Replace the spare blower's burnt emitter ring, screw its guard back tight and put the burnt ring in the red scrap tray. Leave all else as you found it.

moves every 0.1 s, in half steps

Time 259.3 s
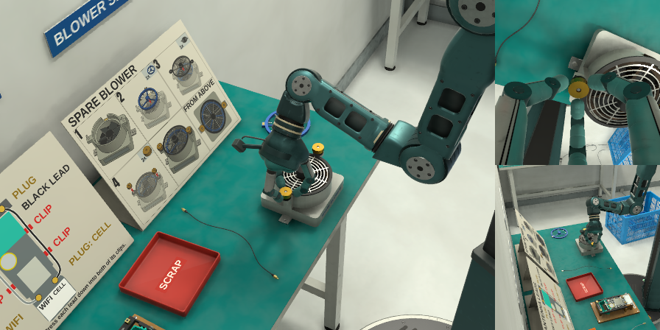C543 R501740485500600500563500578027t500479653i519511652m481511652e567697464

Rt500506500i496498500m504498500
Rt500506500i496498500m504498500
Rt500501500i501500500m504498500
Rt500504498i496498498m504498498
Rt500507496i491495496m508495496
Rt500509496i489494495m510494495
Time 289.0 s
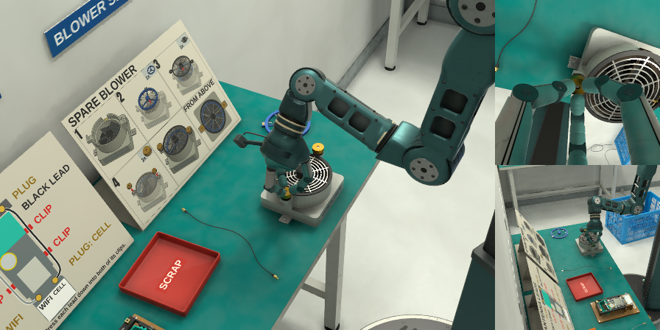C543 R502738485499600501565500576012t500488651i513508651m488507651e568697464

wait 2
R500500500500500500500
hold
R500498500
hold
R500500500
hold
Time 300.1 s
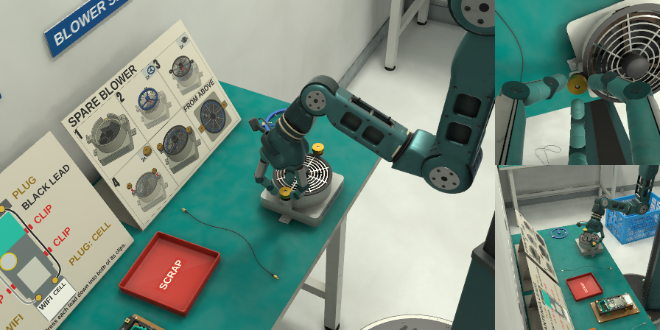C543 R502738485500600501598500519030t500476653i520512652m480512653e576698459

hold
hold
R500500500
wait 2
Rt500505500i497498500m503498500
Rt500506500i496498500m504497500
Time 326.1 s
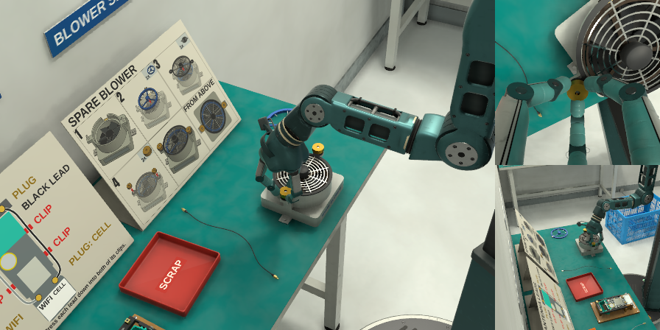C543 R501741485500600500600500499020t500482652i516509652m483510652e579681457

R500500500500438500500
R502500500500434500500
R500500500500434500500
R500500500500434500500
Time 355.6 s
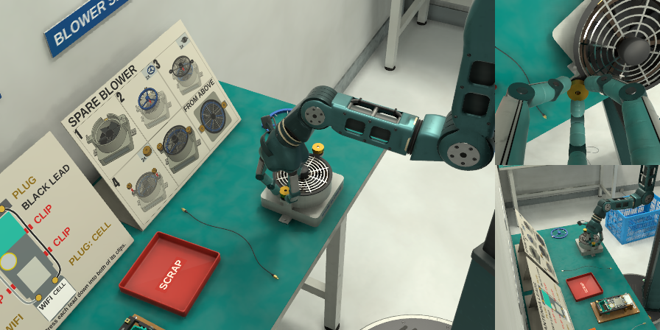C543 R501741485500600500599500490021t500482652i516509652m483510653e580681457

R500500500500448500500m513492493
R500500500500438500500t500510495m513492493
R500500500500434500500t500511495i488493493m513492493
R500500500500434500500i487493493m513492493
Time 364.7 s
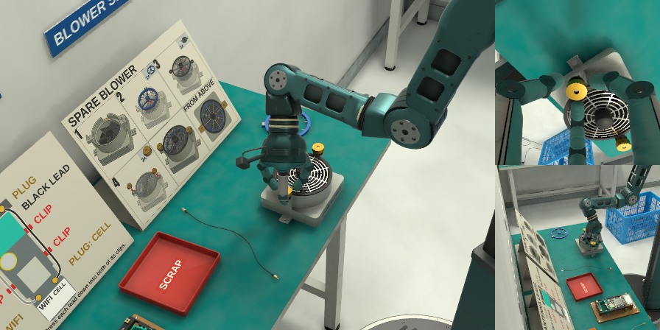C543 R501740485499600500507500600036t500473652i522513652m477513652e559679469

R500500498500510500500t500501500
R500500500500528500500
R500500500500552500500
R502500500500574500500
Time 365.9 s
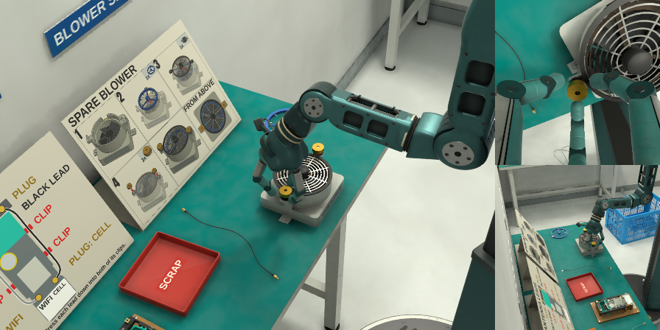C543 R501740485500600500600500498037t500473652i523513652m477513653e579681457

R500500498500540500500
R498500498500518500500
hold
hold
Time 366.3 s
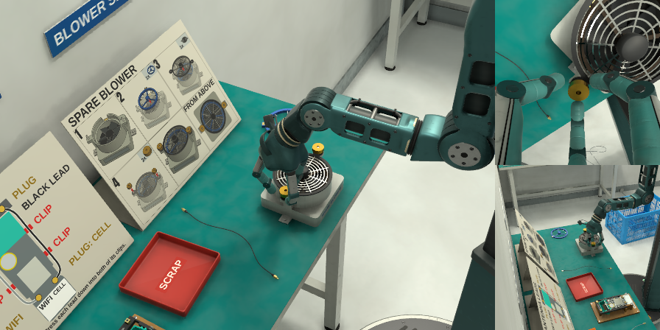C543 R501740485500600501598500479037t500473652i523513652m477513653e580681457

hold
Rt500505500i497498500m505497500
hold
Rt500505500i496498500m505497500
Rt500505500i496498500m505497500
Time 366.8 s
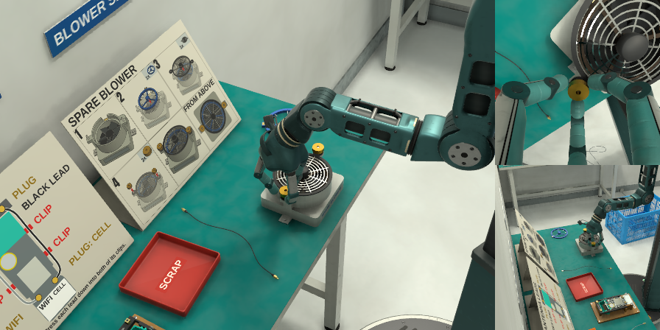C543 R501740485500600501598500480028t500478652i520511652m481511653e580681457

Rt500505500m505497500
Rt500505500i496498500m502499499
Rt500501500i499499500m503498499
Rt500505497i493496496m509495495
Rt500509495i488493494m514492493
hold
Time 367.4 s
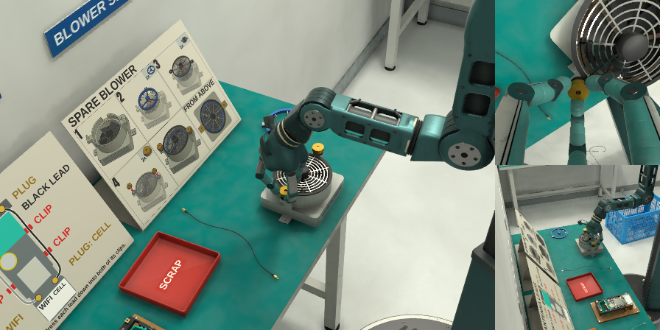C543 R501741485500600500598500480021t500482652i517510652m484509652e580681457

R500498502500492500500
R500498502500480500500m512493494
R500498502500464500500
R500498502500448500500
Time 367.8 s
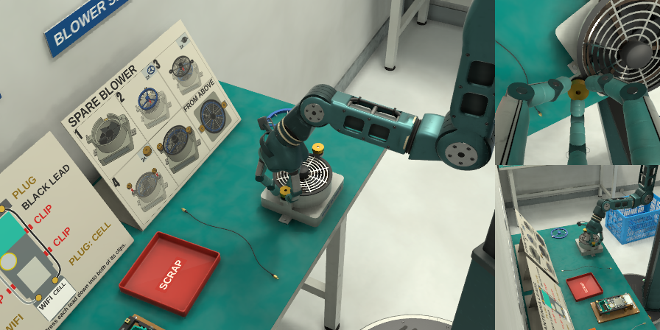C543 R501740485500600500600500499021t500482652i517510652m484509652e579681457

R500498502500436500500i489494494m513493493
R500498502500434502500t500510495i487493493m515492492
R500498502500434502500t500511495i486492492m516491491
R500498502500434500500t500512495i485492492m517490491
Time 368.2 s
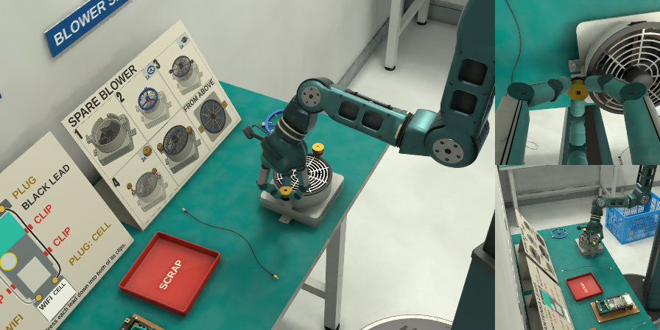C543 R501740485499600501589500545020t500483652i516510652m484509652e575681459

R500498502500434500500
R500498502500434500500t500512494
R500496502500432500500
R500496502500434498500
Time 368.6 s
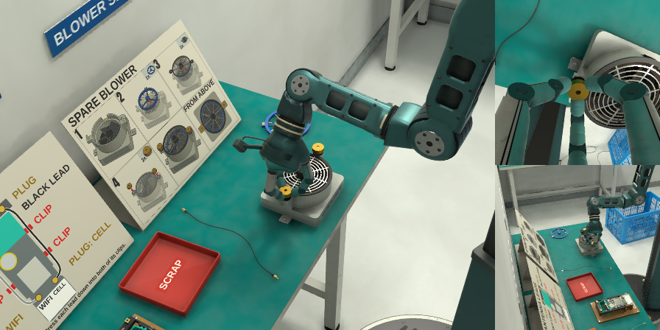C543 R502740485499600500558500582020t500483652i516510652m484509652e569681463

R498498502500434498500
R498498504500434500500
R500496504498440500500
R498496502500454498500
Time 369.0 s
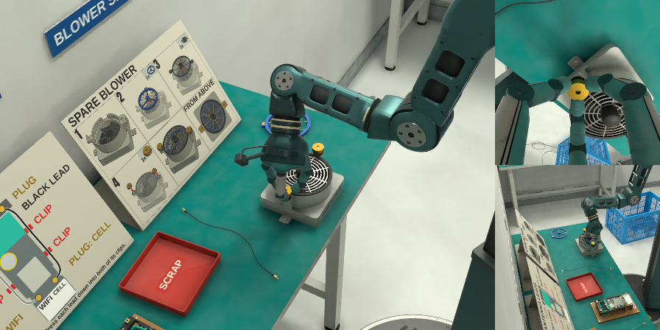C543 R502740485499600499517501599020t500482652i516509652m484509652e562680468

R498496502500470498500
hold
hold
hold
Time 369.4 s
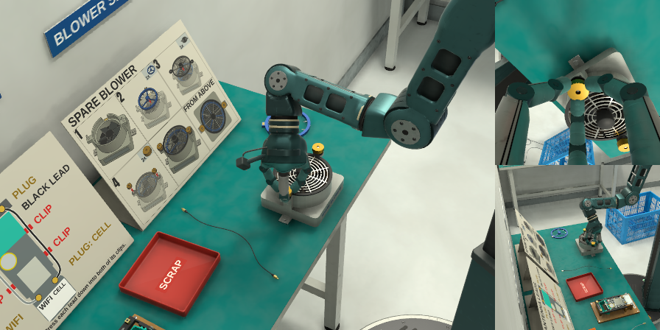C543 R502740485500600499508501600020t500482652i516509652m484509653e559679469

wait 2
Rt500506498i492496497m509495496
Rt500501500i500500501m501500500
Rt500499500i501500500m499500500
Rt500499499i501501499m499501499
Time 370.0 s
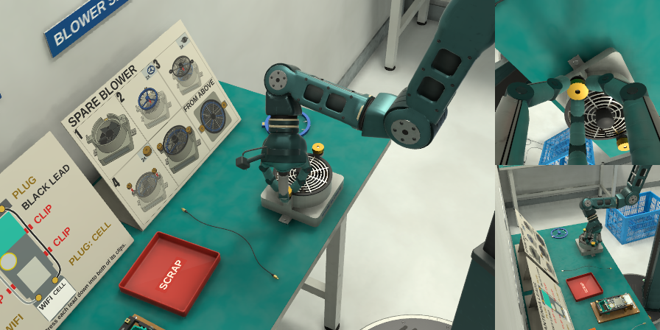C543 R502740485500600499508501600024t500480653i518510652m482510653e559679469

Rt500498499i502501499m499501499
Rt500498499m498501499
Rt500494500i505503501m494503500
Rm495503500
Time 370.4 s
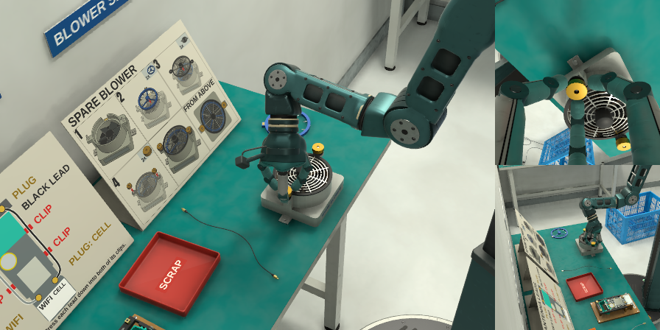C543 R501740485500600499508501600032t500476652i521512652m479512653e559679469

Rm497502500
hold
R500502500500510500500
R500502500500528500500
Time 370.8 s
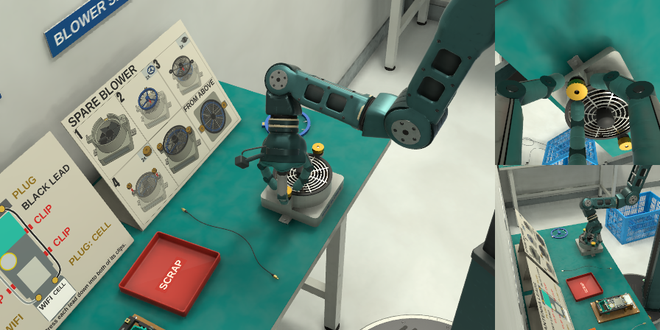C543 R501740485500600499513501599036t500474652i523513653m477513652e560679469

R502500500500552500500
R502500500500574500500
R500500500500586500500
R500500500502590500500
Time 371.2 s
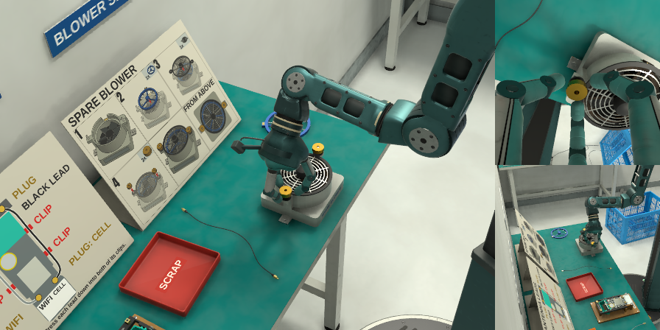C543 R501740485500600499563500578036t500474652i523513653m477513652e567681465

R500500500502592502500
R500502500502592502500
R502502498500592502500
R502500498500592500500
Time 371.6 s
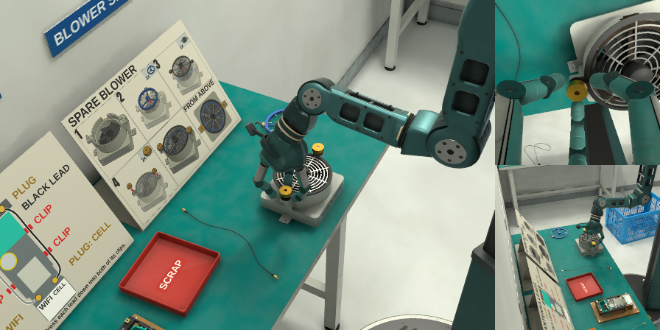C543 R501740485500600500596500529036t500474652i523513653m477513652e576681459

R500500498500582500500
R498500498502562502500
R500500498502540502500
hold
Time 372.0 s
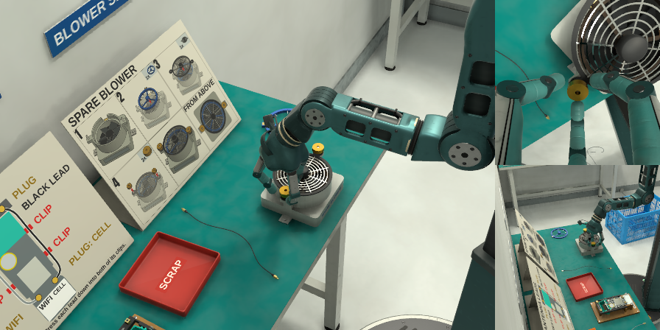C543 R501740485499600501598501482036t500474652i523513653m477513652e580681457

R500500500500504500500
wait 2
Rt500504500i496497500m504497500
hold
Rt500504500i495497500m504497500
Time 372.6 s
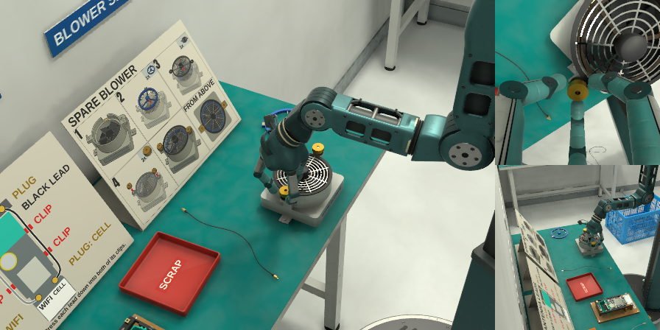C543 R501740485499600501598501480030t500476652i520512653m480512653e580681457

Rt500504500i495497500m505497500
Rt500504500i495497500
Rt500504501i495497500m505497500
Rt500504500i500500499m500500499
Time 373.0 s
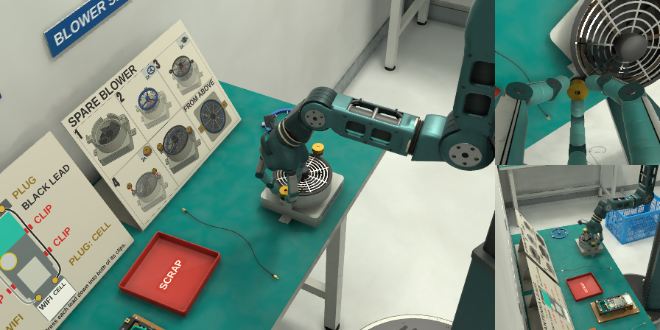C543 R501740485499600501598501480023t500481653i517510654m483510653e580681457

Rt500502499i495497497m505497497
Rt500507496i488493494m512493494
Rt500511494i482490491m518490491
R500500500500494500500t500512494i482490490m518490490
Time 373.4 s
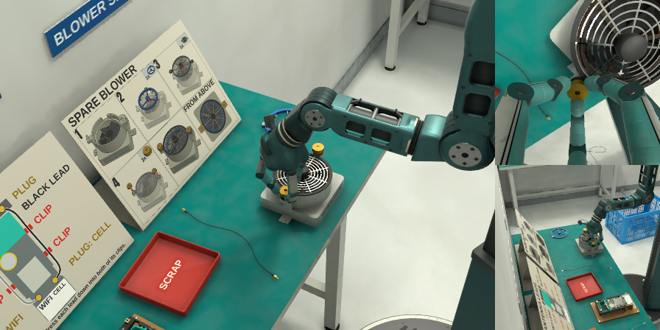C543 R501740485500600501598501480020t500482652i516509653m484509652e580681457

R498500500500480500500
R498500500500464500500m517490491
R498500500500448500500
R498500500500438500500
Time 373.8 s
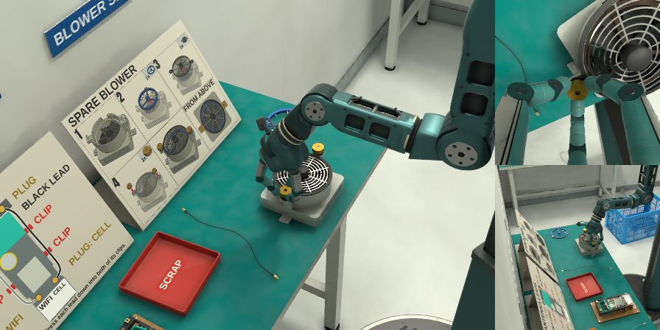C543 R501740485500600501600500505020t500482652i516509652m484509652e579681457

R498498500498434500500
R500498500498434500500
R500500500500434500500
R500498500500434500500
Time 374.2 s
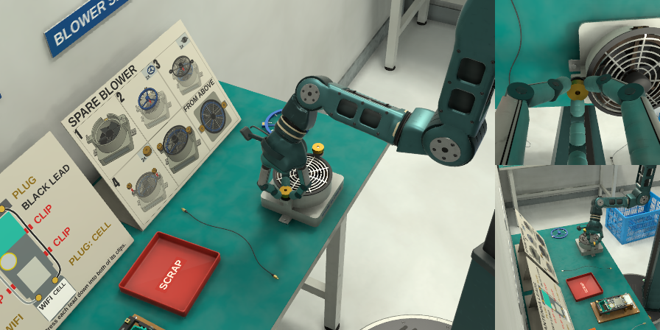C543 R501740485499600500586500551020t500482652i516509652m484509652e574681460

R500498500500434500500
R500498502500434500500
R500498502500434500500
R500498502500434500500
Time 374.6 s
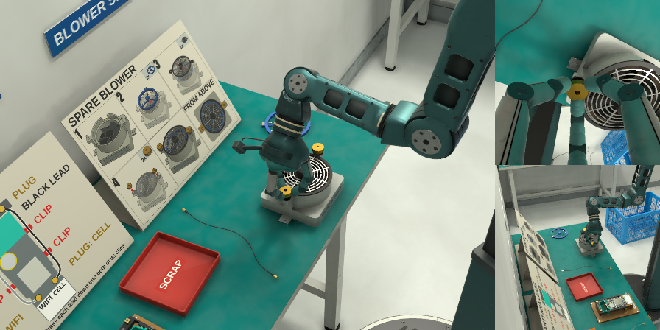C543 R501740485499600500552501585020t500482652i515509652m484509652e567681465

R500498500500436498500
R500498500500442498500
R500498502500454500500
R500498502500472500500
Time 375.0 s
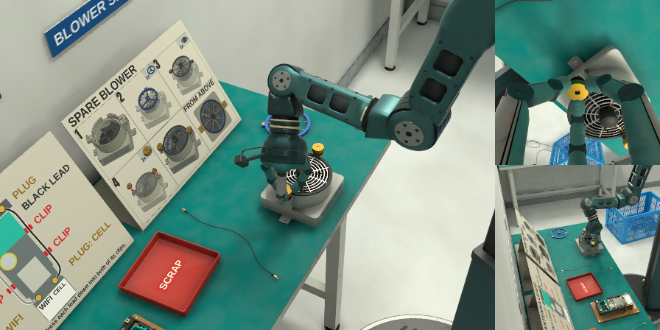C543 R501740485499600500512500599020t500482652i515509652m484509652e560679468

hold
R500498500500498498500
hold
R500498500500500500500
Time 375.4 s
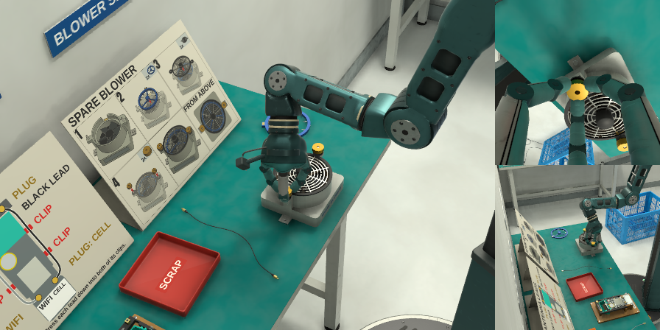C543 R501740485500600500507500600020t500482652i515509652m484509652e559679469

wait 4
R500496502
hold
hold
Rt500509496i487493494m513493494
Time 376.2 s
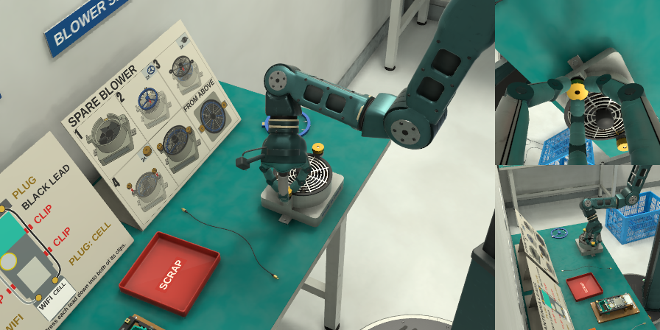C543 R501740485500600500508500600020t500482652i516509653m484509653e559679469

Rt500503499i495498498m505498498
Rt500499500i501500500m499500500
Rt500499500
Rt500499499i501501499m499501499
R500500500t500498499i502501499m498501499
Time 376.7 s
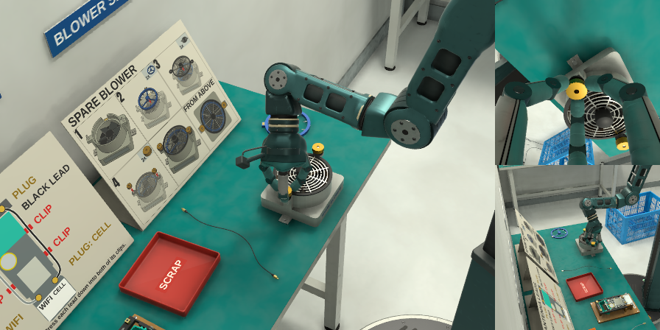C543 R501740485500600500508500600024t500479652i517510652m482510653e559679469

Rt500495500i506503500m495503500
Rt500494500m495503500
Rt500496500
Rt500499500i502501500
R500500500500502500500
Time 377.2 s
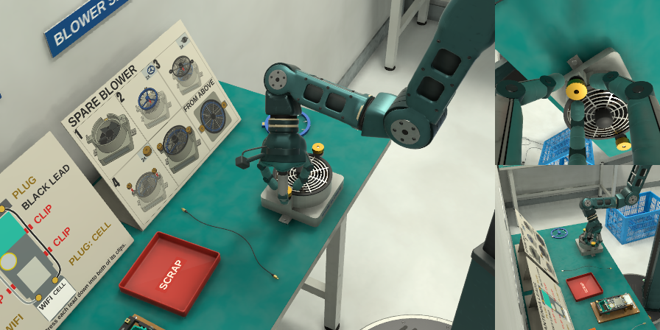C543 R501740485500600500508500600036t500473652i522513653m477513652e559679469

R500500500500518500500
R500500500500540500500
R502500500500564500500
R502500500500582500500
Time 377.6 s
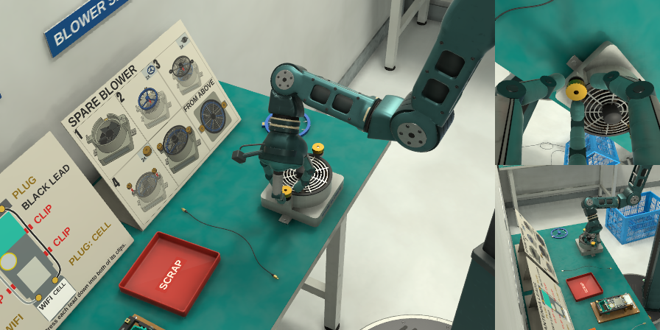C543 R501740485500600500535500594036t500474652i523513653m477513652e563680467

R502500500500590500500
R500500500500592502500
R500500498500592502500
R500502498502590500500
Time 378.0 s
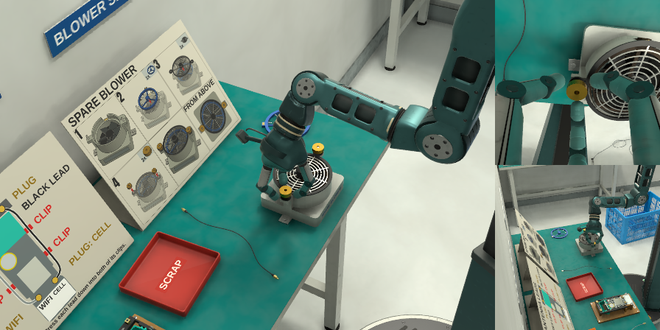C543 R501740485500600500581500559037t500474652i523513653m477513652e573681461

R500502500502590500500
R500500500502588502500
R500500498500574502500
R498500498500554502500
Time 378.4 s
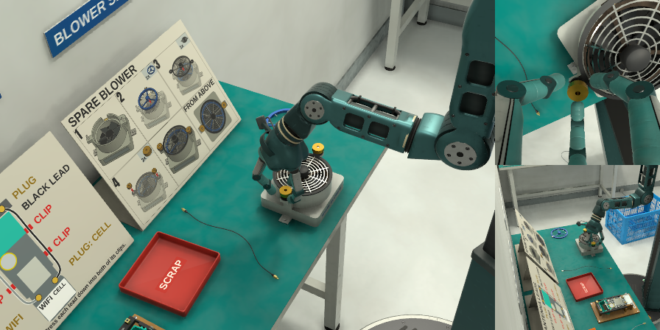C543 R501740485500600500600500492037t500474652i523513653m477513652e579681457

R498500498500528500500
hold
R500500500
R502500500500500500500
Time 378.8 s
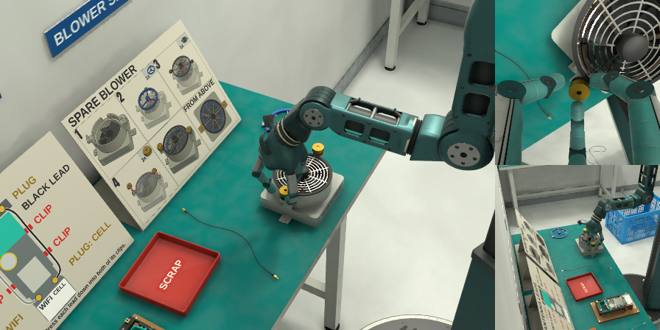C543 R501740485500600500598500480037t500474652i523513653m477513652e580681457

Rt500502500i497499500m502499500
R500500500t500504500i496497500m504498500
Rt500504500
Rt500504500i495497500m504498500
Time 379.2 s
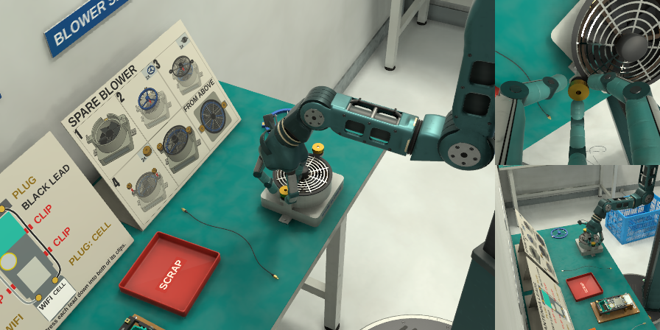C543 R501740485500600500598500480030t500477652i519511653m480512652e580681457

Rt500504500i495497500m504498500
Rt500504500i495497500m504498500
Rt500504500i500500499m501500500
Rt500504500
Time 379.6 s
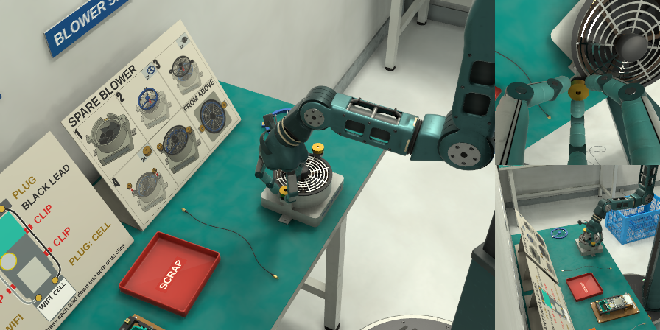C543 R501740485500600500598500480024t500482652i518510653m481511653e580681457

Rt500502499i494497497m505497498
Rt500505497i487493495m511494495
R502500500500498500500t500507496i484491493m514492493
R500500500500486500500i486492494
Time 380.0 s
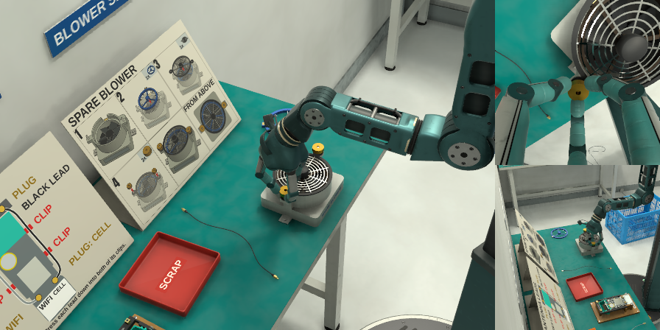C543 R501740485500600500598500482021t500483652i516509653m483510652e580681457

R500500500500472500500
R500498500500456500500t500508497m512493494
R500498500500442500500
R500498502500436500500
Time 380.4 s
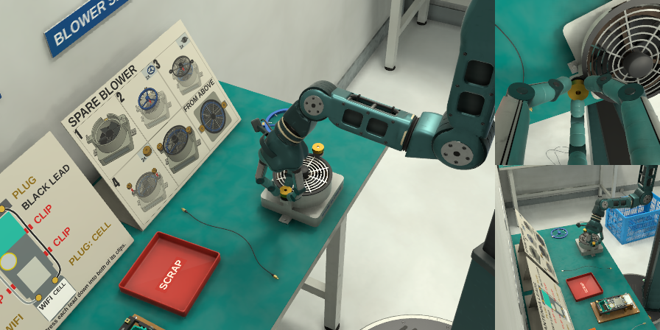C543 R501740485500600500599500517020t500483652i516509653m483510652e578681458

R502500502500434500500
R502500500500434500500t500509495i486492492m514492493
R502498500500434500500t500511495i484491492m516491492
R500498502498434500500t500509495i486492492m514493493
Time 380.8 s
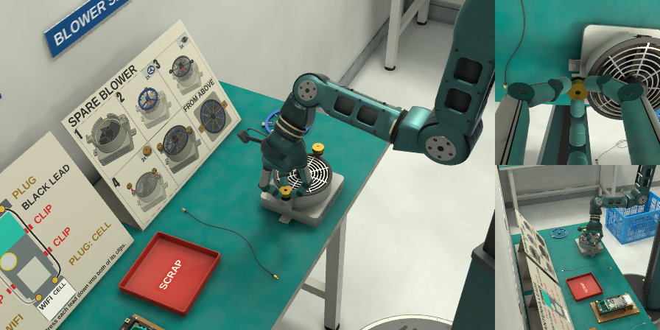C543 R501740485499600500579500561020t500483652i516509653m483510652e573681461

R500498502498434500500t500508496i487493493m512494494
R502498502500436500500t500509496i486492493m513493494
R500498500500434500500t500511495i485491492m515492492
R500498502500434498500t500512494i483490491m516491491
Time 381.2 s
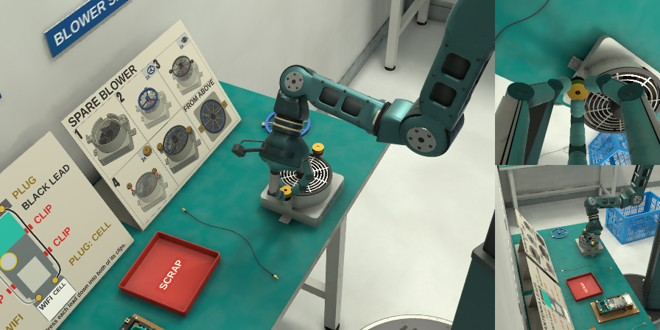C543 R501740485499600499541501591020t500483652i516509653m483510652e566680465

R500498502500438498500
R500496502500448500500t500511495i485491492m515492492
R500496502500462500500t500512494i483490490m516491491
R500498502500480500500
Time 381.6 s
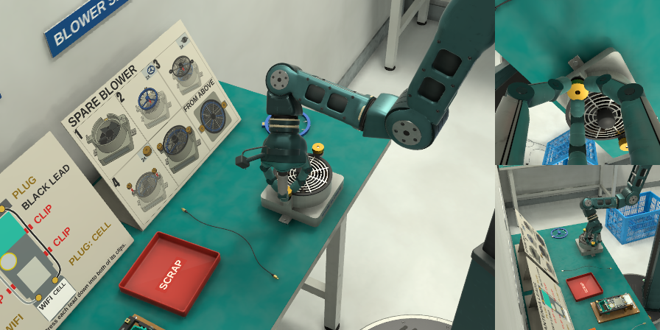C543 R501740485499600499508501600020t500483652i515509653m483510652e560679468

hold
Ri483490491
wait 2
Rt500506497i491495496m508495496
Rt500501500i499500500m501500500
Rt500499500i501500500m499500500
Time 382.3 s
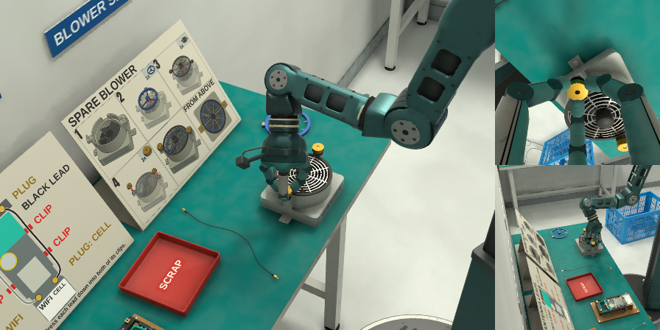C543 R501740485499600499508501600022t500481652i516509653m482510653e559679469

Rt500499500i501501500m499501500
Rt500498499i502501499m498501499
Rt500498499i502501499
Rt500494500i506504500m495503500
Rm496502500
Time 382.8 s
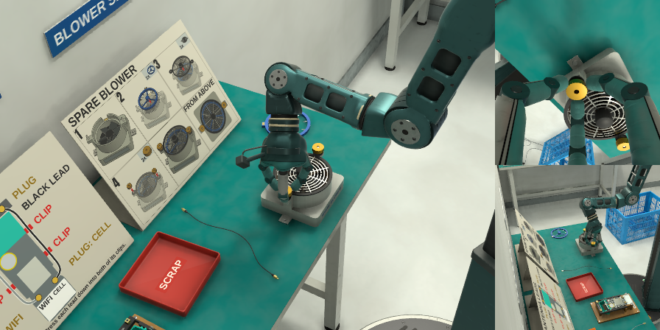C543 R501740485499600499508501600027t500478652i518510652m480511652e559679469

Ri504502500
hold
R500500500500510498500
R500500500500528498500
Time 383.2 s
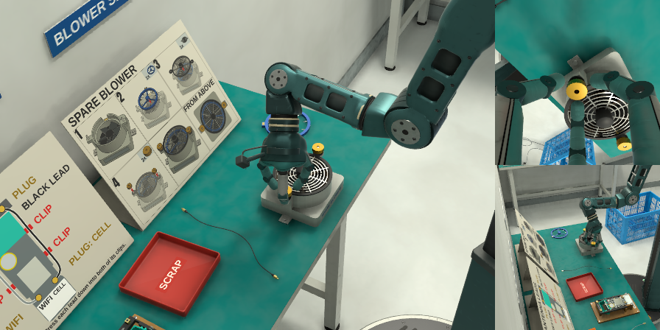C543 R501740485500600499510501599036t500473652i523513653m477513652e560679469

R500500500502552500500
R502502500502574500500
R502500500500586502500
R502500500500590502500
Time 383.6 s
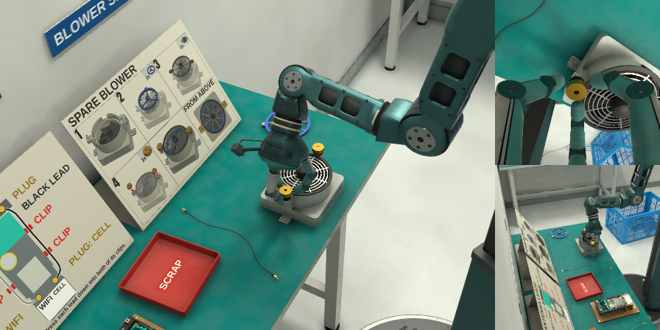C543 R501740485500600500556500583037t500473652i523513653m477513652e567681464

R502502498500592500500
R500502498500592500500
R500500500502592502500
R500500500502592502500
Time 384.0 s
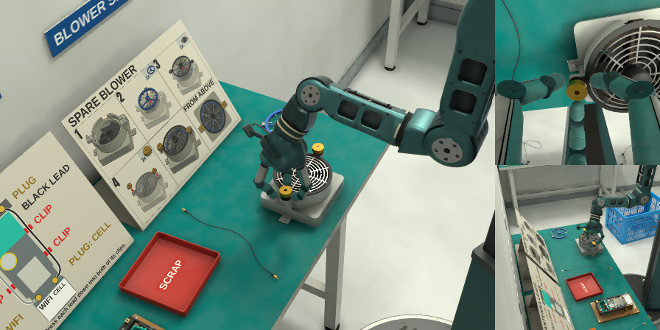C543 R502740485500600500596500528037t500473652i523513653m477513652e576681459

R500500498500580502500
R498500498500562502500
R500500498500540500500
R500500500500518500500
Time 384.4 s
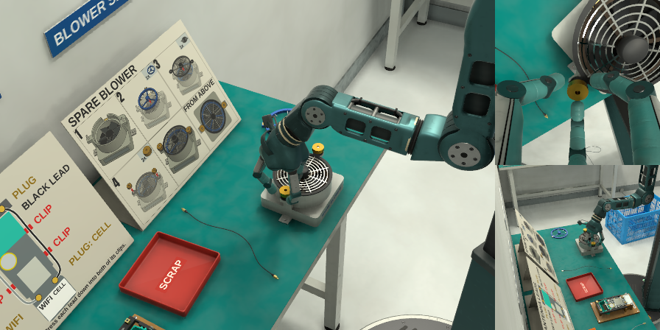C543 R501740485499600500598501482037t500473652i523513653m477513652e580681457

hold
R500500500
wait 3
R500502500
hold
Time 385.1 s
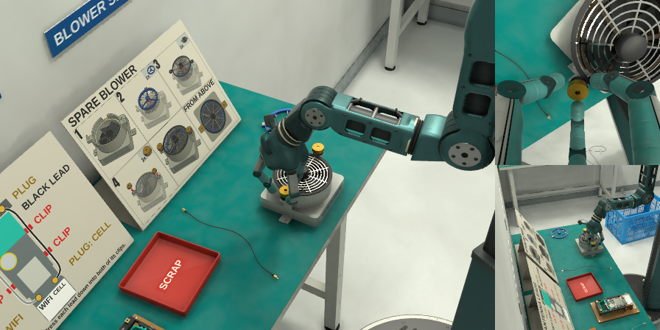C543 R501740485499600500598501480037t500473652i523513653m477513652e580681457

hold
hold
Rt500505500i495497500m503498500
hold
Rt500505500m503498500
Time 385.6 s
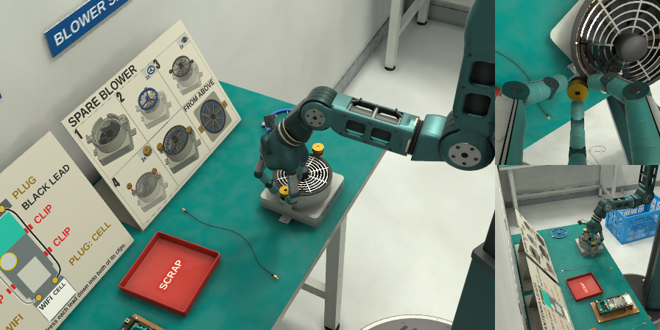C543 R501740485499600500598501480029t500478652i519511653m479512652e580681457

Rt500505500i495497500m503498500
Rt500505500i495497500m503498500
Rt500505500i495497500m503498500
Rt500499500i500500499m501499500
Rt500505498i492496496m506497498
Rt500510495i486492492m512493494
Rt500514493i482489490m516491491
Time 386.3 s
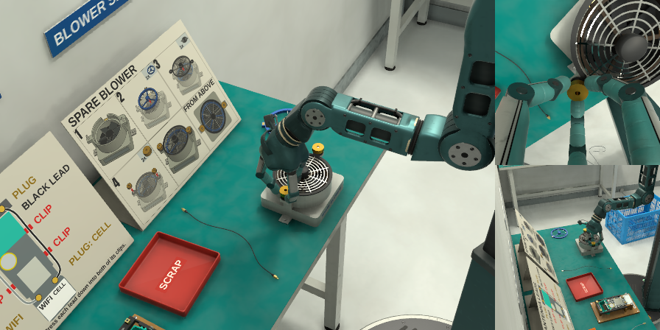C543 R501740485499600500598501480021t500482653i516509653m483510652e580681457

R500500498500494500500t500509496i487493494m510494495
R500500498500480500500
R502498500500464500500
R500498500500448500500
